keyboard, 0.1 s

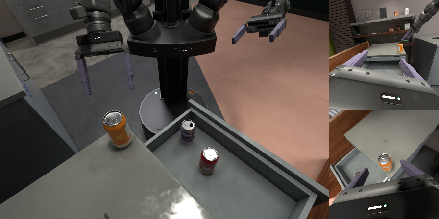R -172 312 363, 9 75 -65, -99 3 -10, 110. L 281 291 565, -62 7 -78, -72 34 61, 110. Camera 729, -4 75 66, 100 5 0

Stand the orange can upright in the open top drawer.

R> d2 f6 s1 e1
